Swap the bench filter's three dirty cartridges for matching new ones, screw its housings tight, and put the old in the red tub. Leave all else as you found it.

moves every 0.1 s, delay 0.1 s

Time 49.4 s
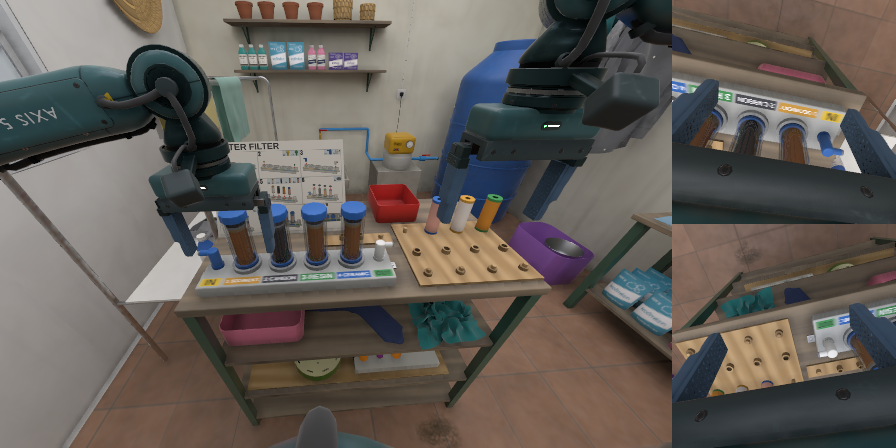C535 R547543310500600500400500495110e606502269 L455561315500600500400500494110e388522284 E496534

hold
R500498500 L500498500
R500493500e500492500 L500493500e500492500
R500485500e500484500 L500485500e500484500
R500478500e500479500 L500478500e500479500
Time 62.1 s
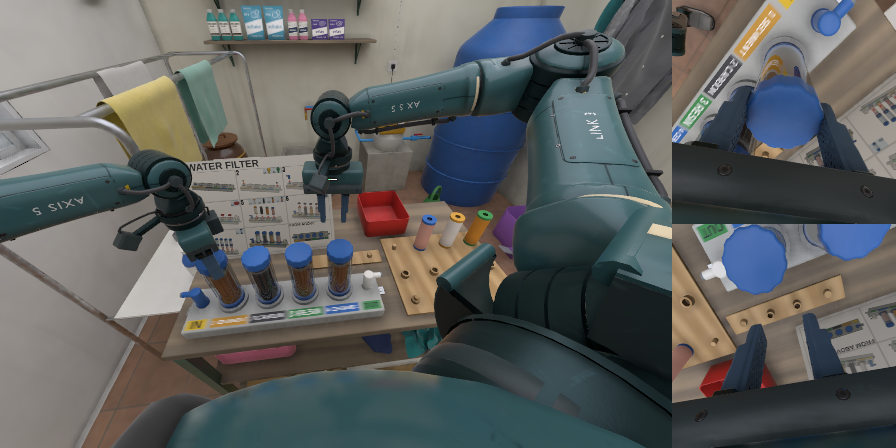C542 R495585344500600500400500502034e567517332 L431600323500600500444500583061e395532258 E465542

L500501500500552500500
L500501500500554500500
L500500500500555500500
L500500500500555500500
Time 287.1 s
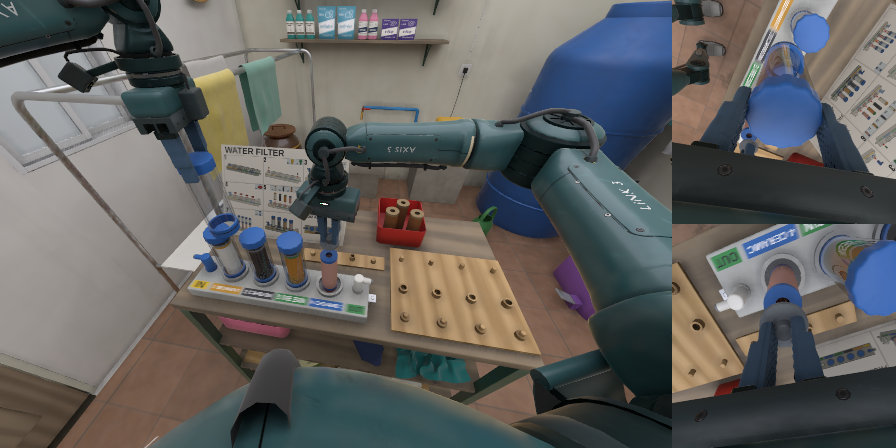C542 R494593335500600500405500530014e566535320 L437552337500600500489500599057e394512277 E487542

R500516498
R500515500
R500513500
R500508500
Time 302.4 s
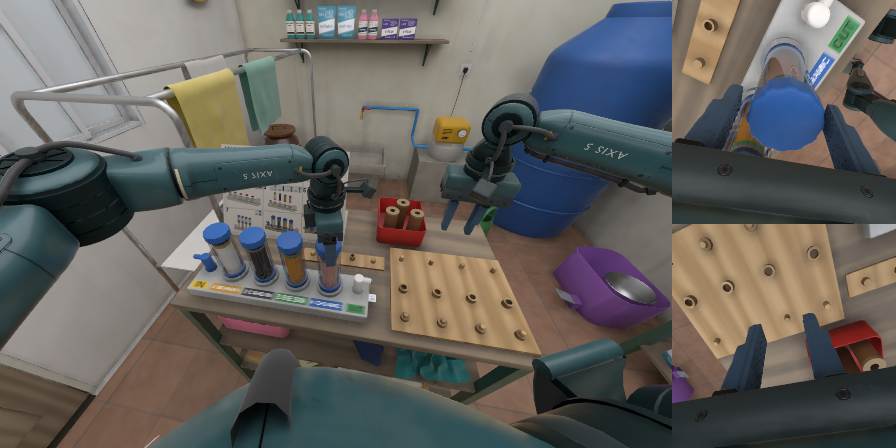C542 R560584334500600500405500530034e616537285 L492600333500600500521500402071e426537297 E487542

L500500500500446500500
L500500500500446500500
L500500500500446500500
L500500500500446500500
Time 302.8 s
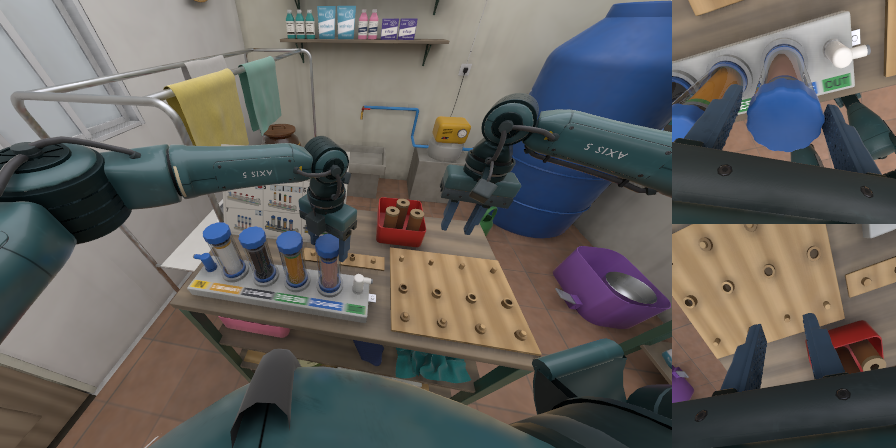C542 R560584334500600500405500530034e616537285 L492600333500600500584500446071e426535297 E487542

L500500500500446500500
L500500500500446500500
L501500500499446500500
L501500500499446500500
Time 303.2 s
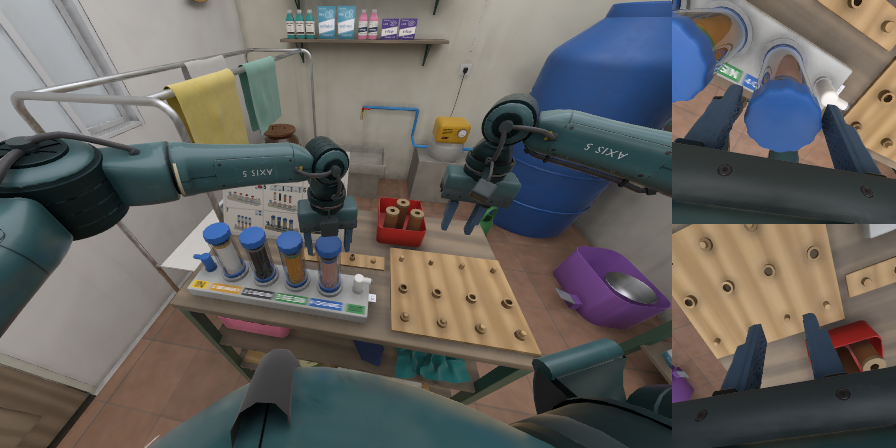C542 R560584334500600500405500530034e616537285 L492600333500600501598500522071e426534296 E487542

L500500500500446500500
L499500500500449501460
L499500500500469500460
L500499500500494500460
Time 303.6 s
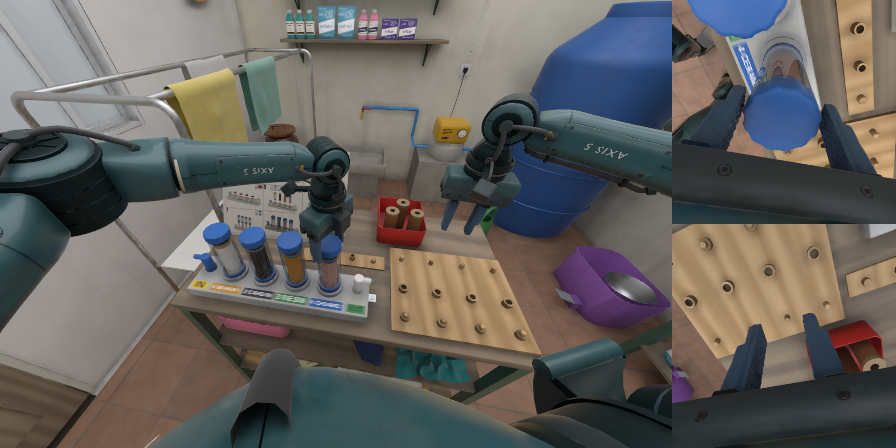C542 R560584334500600500405500530034e616537285 L492600333500600500563500578066e427532296 E487542

L501500501500521500460
L501500501500542500490
L501500501500553500490
L501500501500554500490
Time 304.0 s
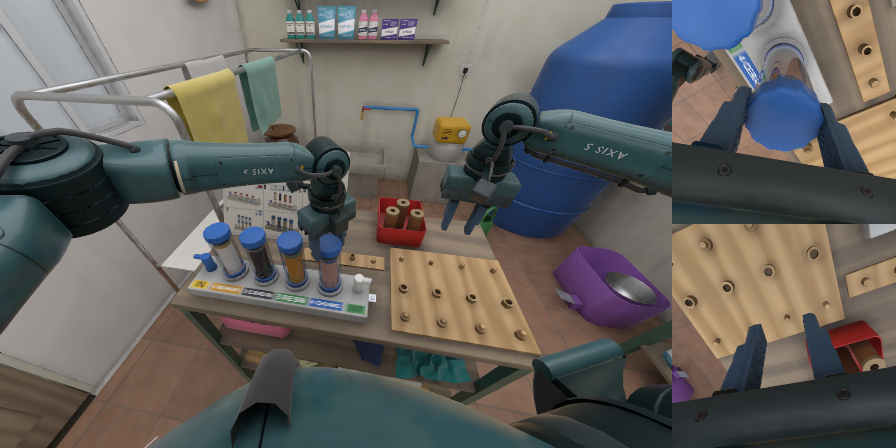C542 R560584334500600500405500530034e616537285 L492600333500600500583500555057e427533297 E487542

L501500501500555500500
L501500501500556500500
L500500501500555500500
L500500501500554500500e499501500
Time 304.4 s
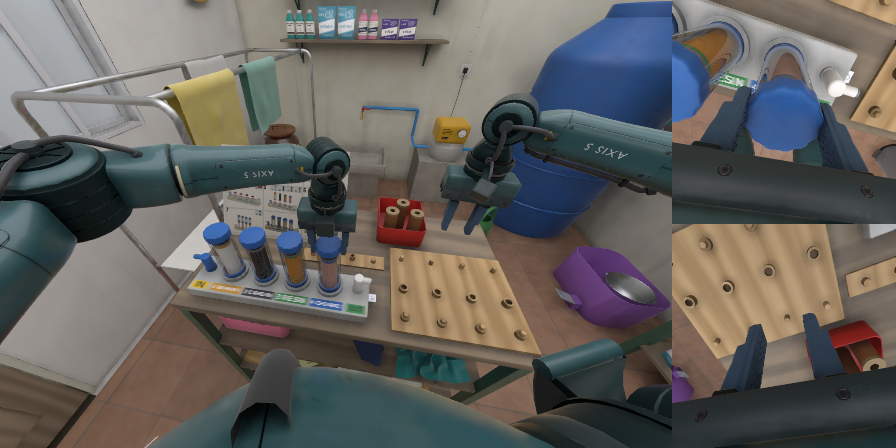C542 R560584334500600500405500530034e616537285 L492600333500600500599500490057e427535297 E487542

L500500501500555500500
L500500501500555500500
L500500501500555500500
L500500501500555500500
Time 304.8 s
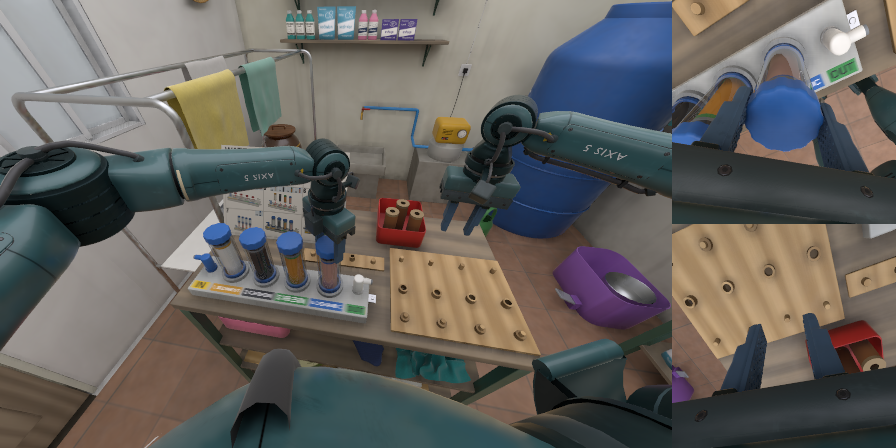C542 R560585334500600500405500530034e616537285 L492601333500600500563500423057e426536297 E487542

L500500501500555500500
L500500501500555500500
L500500501500554500500
L500500501500555500500
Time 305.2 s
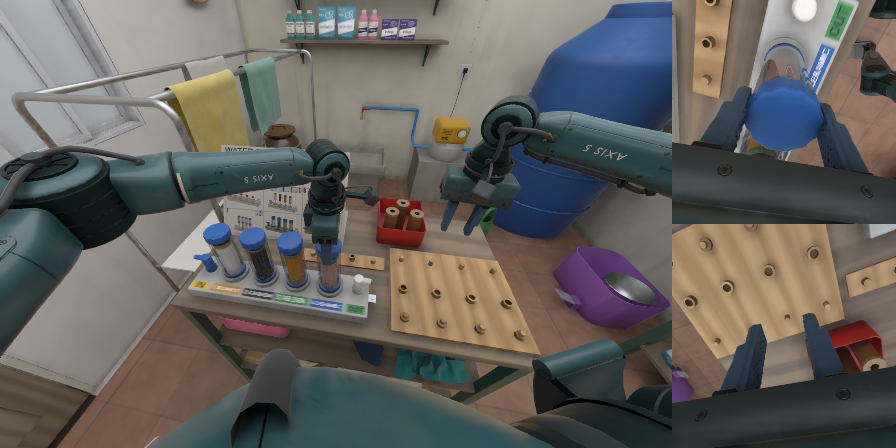C542 R560585334500600500405500530034e616537285 L492601333500600500481500402057e426538297 E487542

L500500501500555500500
L500500502500555500500
L500500502500555500500
L500500502500555500500
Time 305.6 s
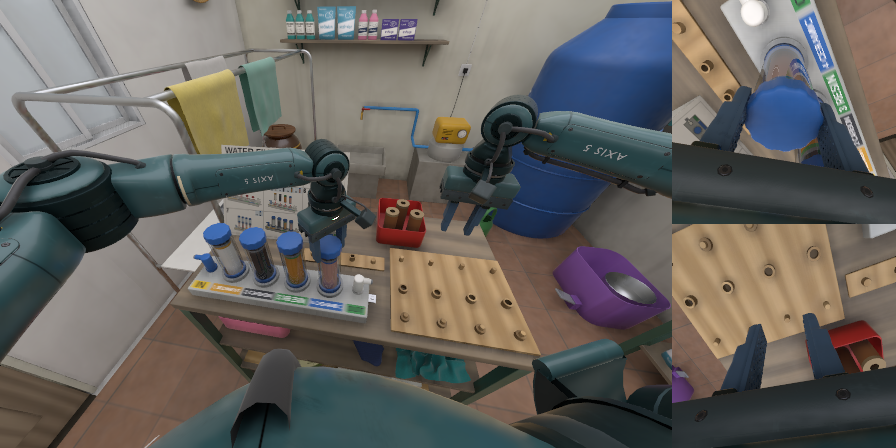C542 R560585334500600500405500530034e616537286 L492601333500600500417500445057e426539297 E487542

L500500502500555500500
L500500502500555500500
L500500502500554500500
L500500502500551500500
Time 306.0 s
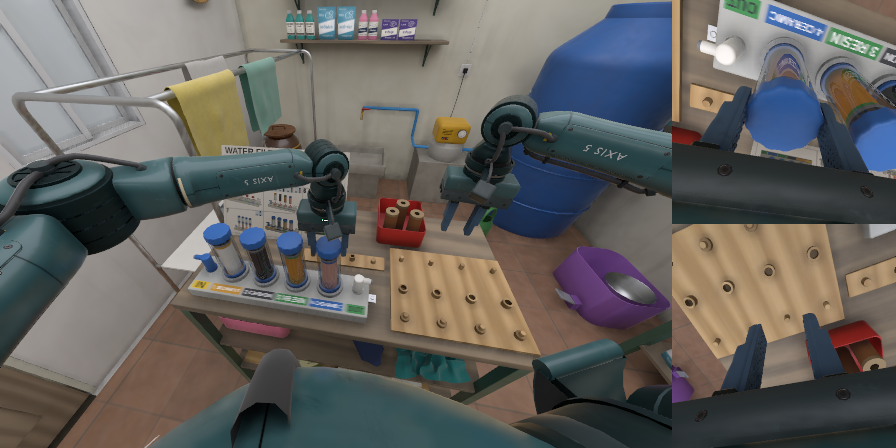C542 R560585334500600500405500530034e616537286 L492601332500600500402500519057e426540297 E487542

L500500502500533500500
L500500502500513500500
hold
hold
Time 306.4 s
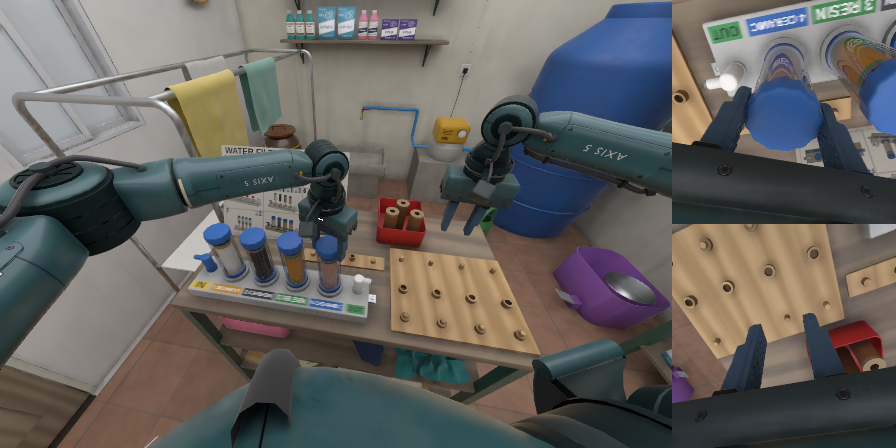C542 R560585334500600500405500530034e616537286 L492601333500600500417500555057e426541297 E487542

L500500502500479500514
L500500502500457500500
L500500501500447500500
L501500500500447500500
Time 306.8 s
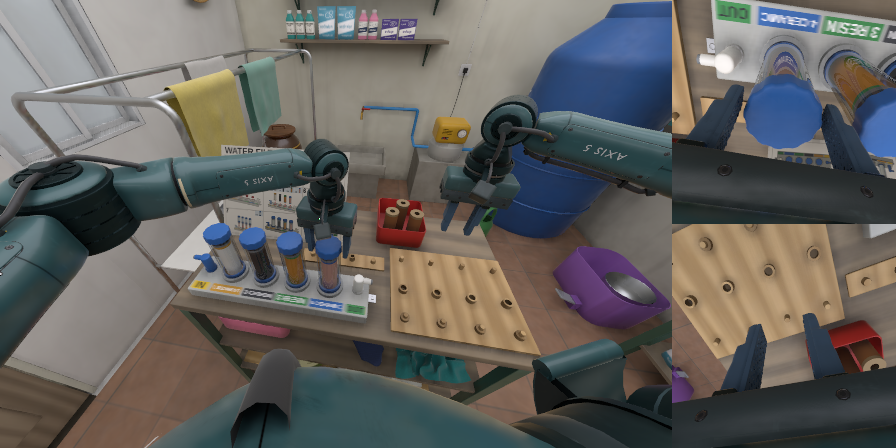C542 R560585334500600500405500530034e616537285 L492601333500600500402500519071e426540297 E487542

L501500499500446500500e501496500
L500500500499446500500
L500500500500445500500
L500500500500446500500
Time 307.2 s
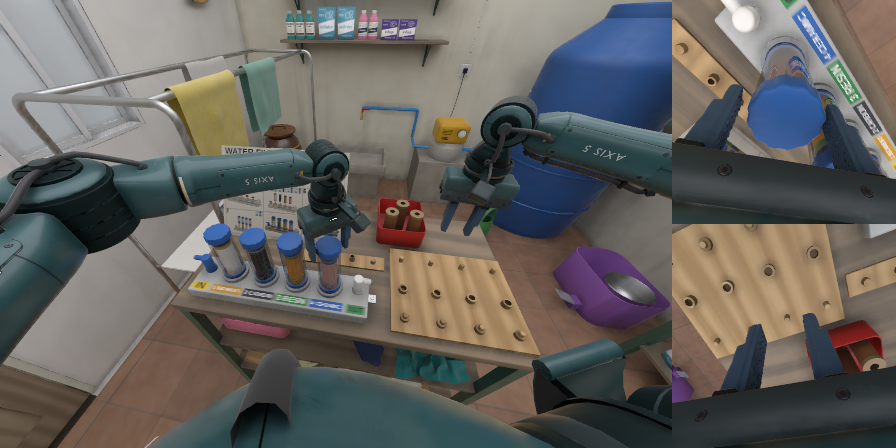C542 R560585334500600500405500530034e616537285 L492601333500600500412500452071e426540297 E487542

L500500500500446500500
L500500500500446500500
L500500500500447500500
L500499500500447500500
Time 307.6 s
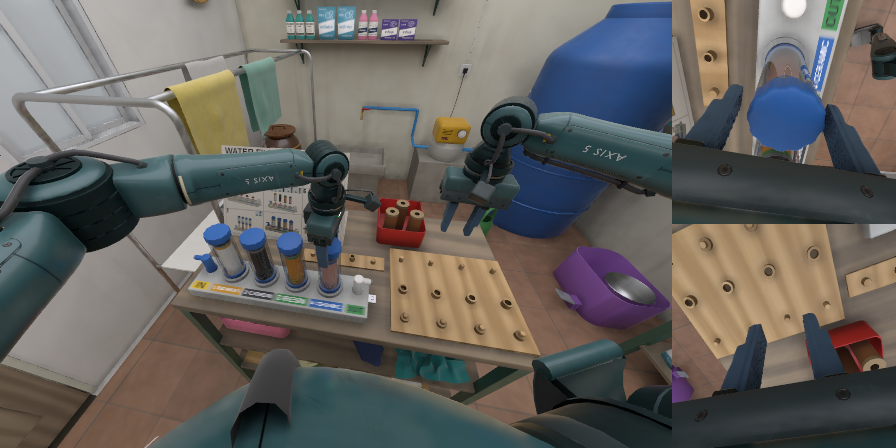C542 R560585334500600500405500530034e616537285 L492601333500600500473500404071e426539297 E487542

L500500500500446500500e501495500
L500500500500446500500
L500500500500446500500
L500500500500446500500
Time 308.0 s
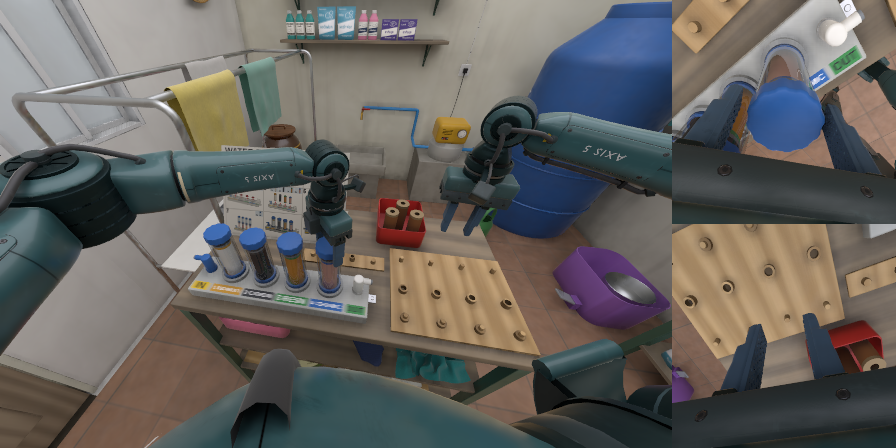C542 R560585334500600500405500530034e616537285 L492601333500600500557500418071e426537297 E487542

L500500500500446500500
L500500500500446500500
L500500500500446500500
L500500500500446500500
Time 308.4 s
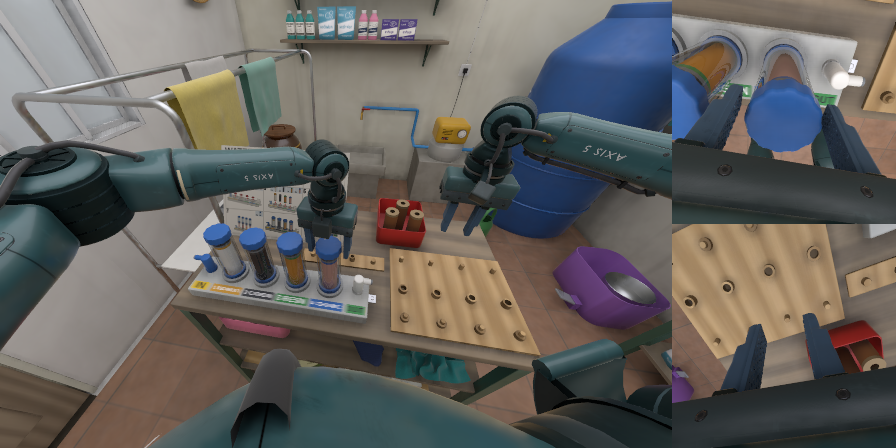C542 R560585334500600500405500530034e616537285 L492601333500600500599500483071e426536297 E487542

L500500499500447500500
L500500499500446500500e501492499
L500500500500446500500
L500499501499449500460
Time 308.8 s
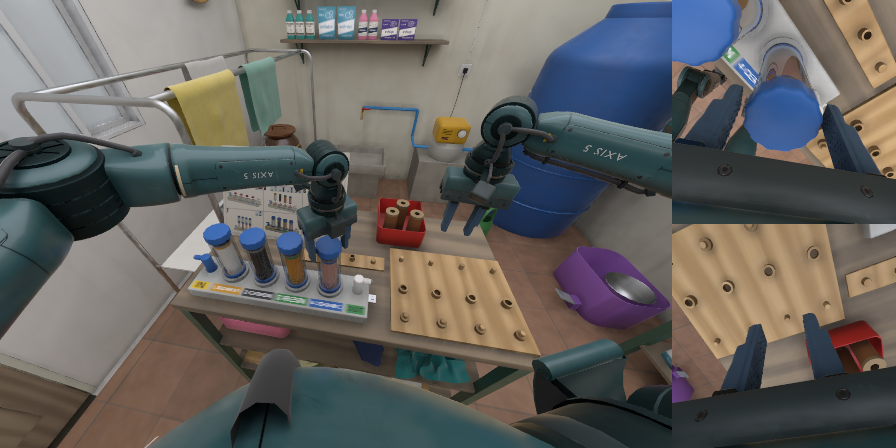C542 R560585334500600500405500530034e616537285 L492601333500600500587500549071e427534297 E487542

L500500500499469500460
L500500500500493500460
L501500501501521500460
L501500501501542500490
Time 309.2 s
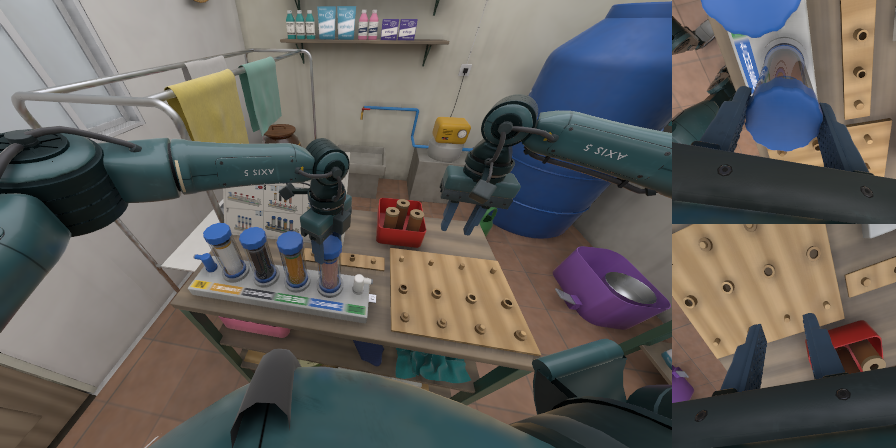C542 R560584334500600500405500530034e616537285 L492601333500600500560501580057e427533296 E487542

L501501501500553500490
L501501501500555500490
L501501500500554499500
L501501500500554499500
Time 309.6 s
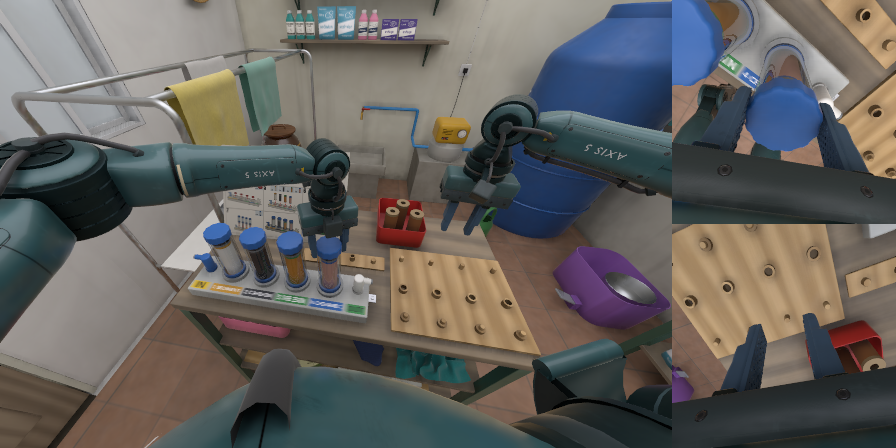C542 R560584334500600500405500530034e616537285 L492601333499600500598501519057e427534297 E487542

L501501500500554499500
L500501500500554499500
L500501500500554499500
L500501500500554499500
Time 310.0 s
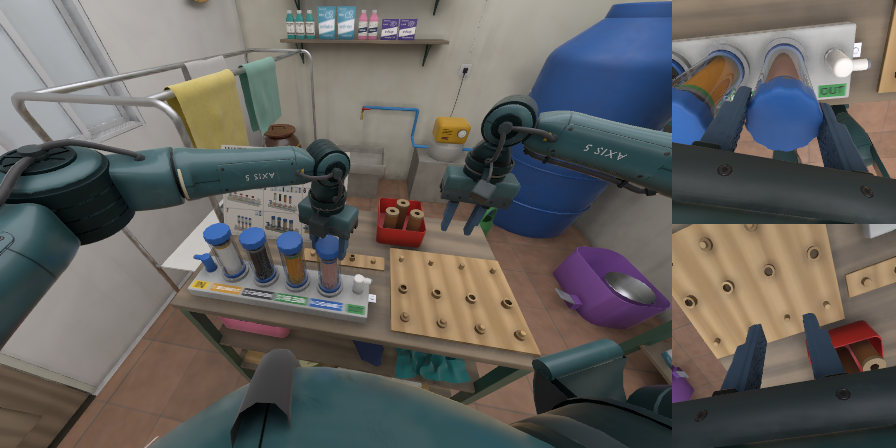C542 R560584334500600500405500530034e616537285 L492601333499600500583501444057e427536297 E487542

L500501500500554499500
L500501501500554499500
L500501501500553499500
L499501501499554499500
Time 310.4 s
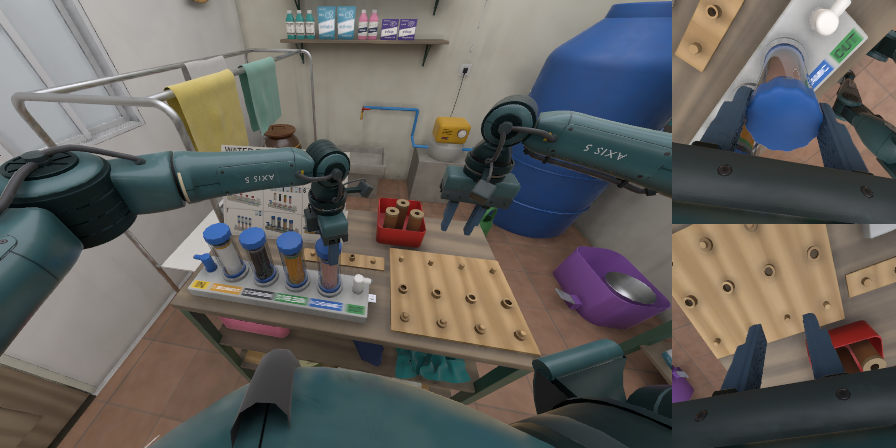C542 R560584334500600500405500530034e616537286 L492601333500600501518501402057e426538297 E487542

L499501501499553500500
L499501501499554500500
L499501501499554500500
L499501502499553500500
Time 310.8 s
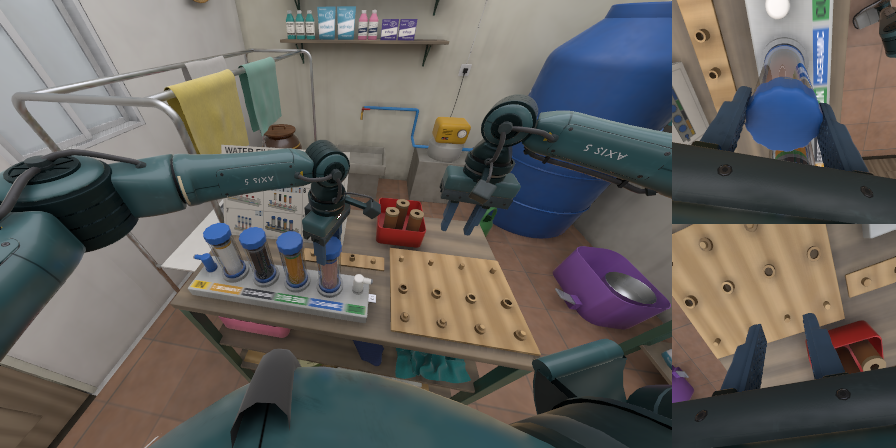C542 R560584334500600500405500530034e616537286 L492601333500600501452501412057e426539297 E487542

L499501502499553500500
L499501502499554500500
L500501502500553500500
L500501502500554500500
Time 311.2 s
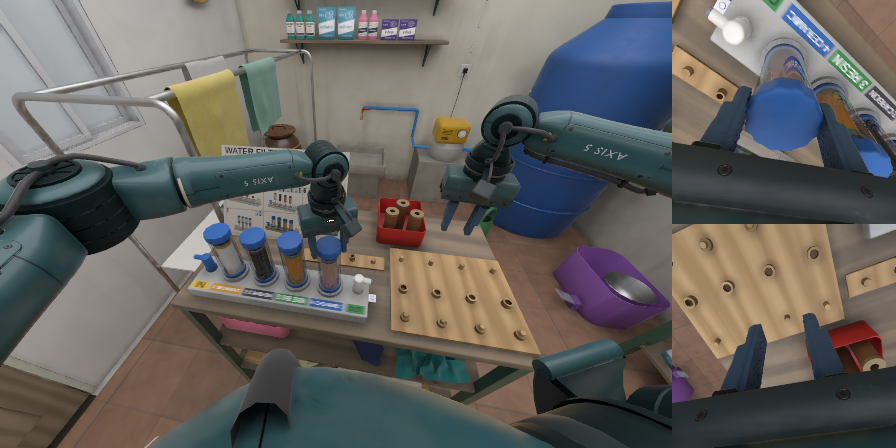C542 R560584334500600500405500530034e616537286 L492601332500600500402500482057e426540297 E487542

L500501502500554500500
L500501502500551500500
L500501501500536500500
hold
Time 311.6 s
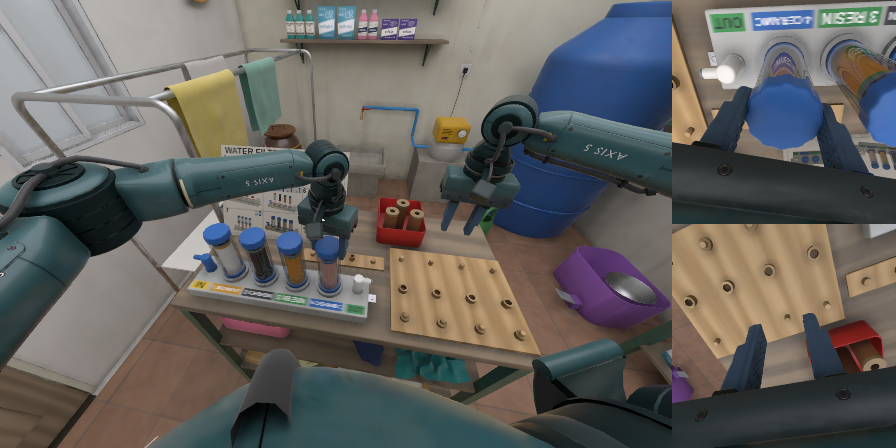C542 R560585334500600500405500530034e616537285 L492601333500600500410500543057e426541297 E487542

L499500500500508500500
hold
hold
L499500500500504500517
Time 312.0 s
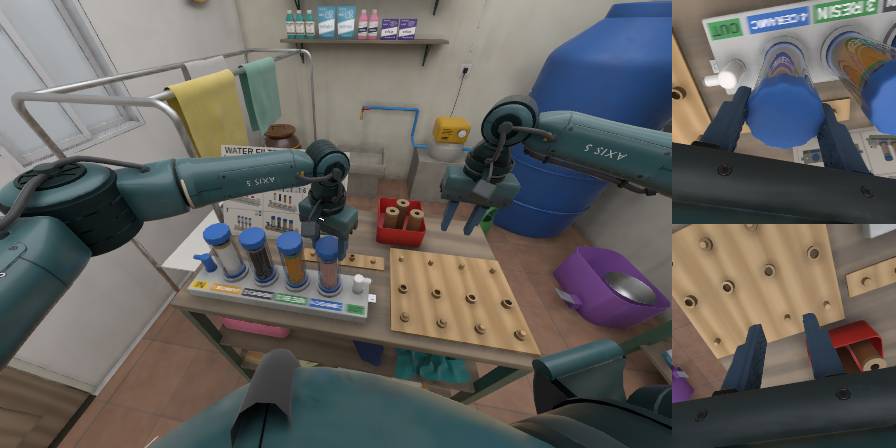C542 R560585334500600500405500530034e616537285 L492601333500600500415500552057e426541297 E487542

hold
hold
hold
L501498499
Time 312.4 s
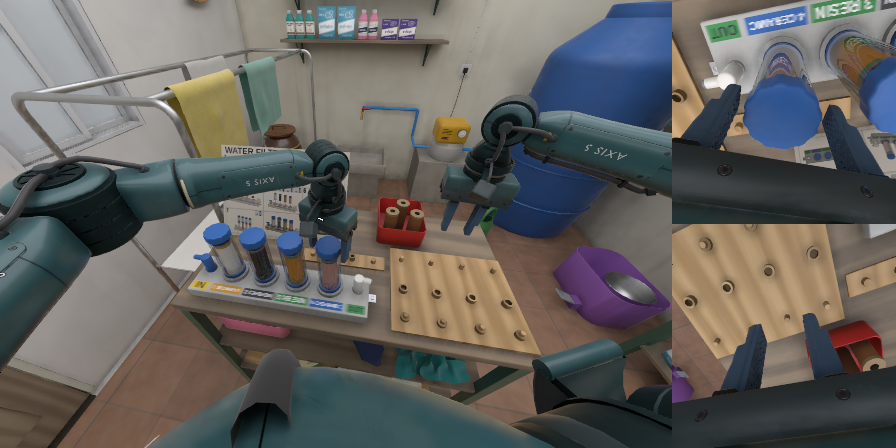C542 R560584334500600500405500530034e616537285 L492601333500600500416500555074e426541297 E487542

L500485499
R500500500500500500540 L498470499
R500500500500500500540 L492460497
R500500500500500500540 L483455494500500500536
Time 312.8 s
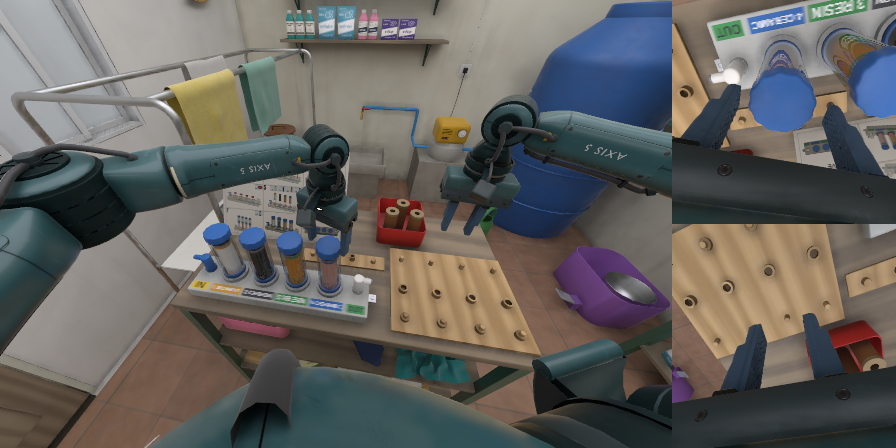C542 R560585334500600500405500530039e616537285 L491593332500600500417500555074e425538297 E487542

R500500500500500500540 L472458490
R500500500500500500540 L464464486e464479486
R500500500500500500540 L458471484
R500500500500500500540 L456474484
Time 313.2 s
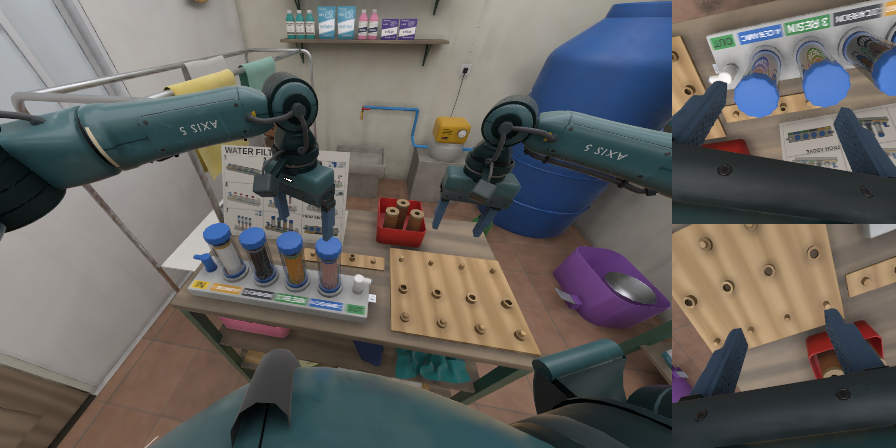C542 R560585334500600500405500530075e616537285 L479576328500600500417500555101e415529293 E487542

L454477483
L454480483
L461485485
L470489489
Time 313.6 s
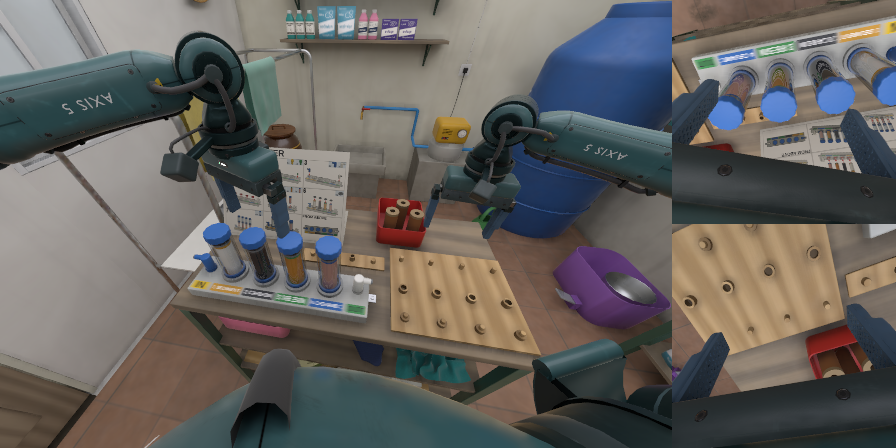C542 R560585334500600500405500530110e616537285 L460567321500600500417500555110e398525284 E487542

L484494494
R500500500 L495498498
hold
hold
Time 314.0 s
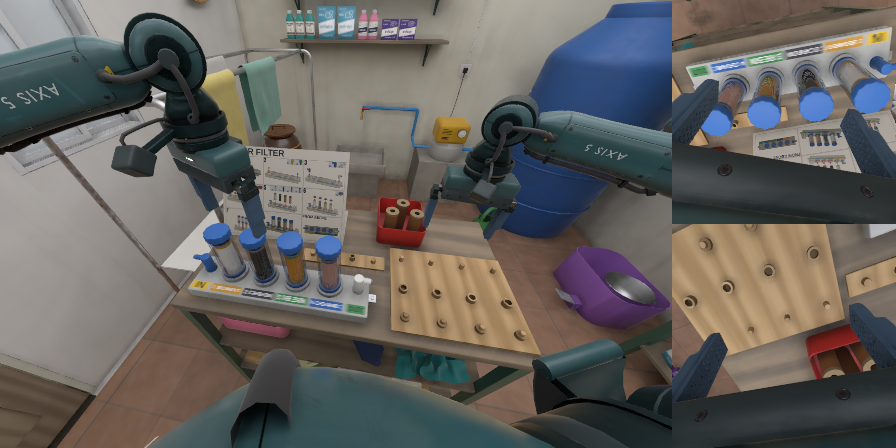C542 R560585334500600500405500530110e616537285 L454565319500600500417500555110e391524280 E487542

hold
hold
hold
hold
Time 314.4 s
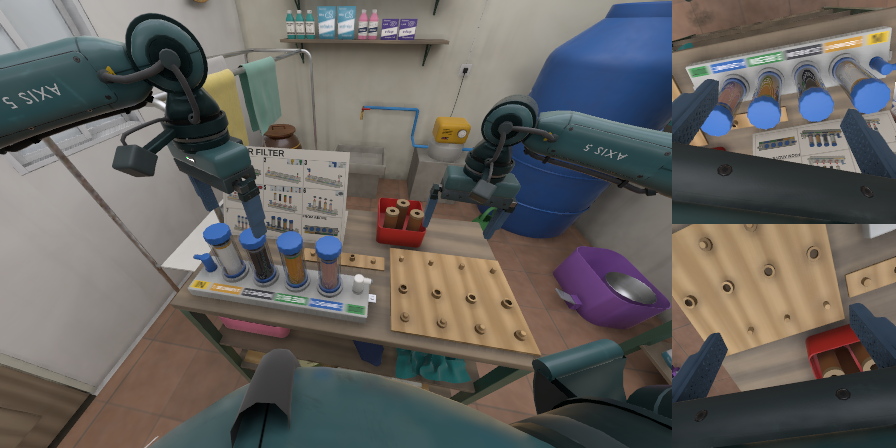C542 R560584334500600500405500530110e616537285 L454565319500600500417500555110e392524280 E487542

hold
hold
hold
hold
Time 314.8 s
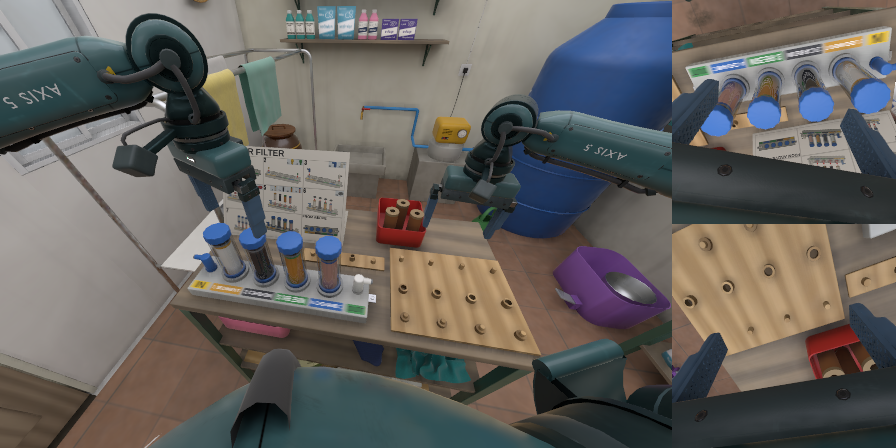C542 R560584334500600500405500530110e616537285 L454565319500600500417500555110e392524280 E487542

done
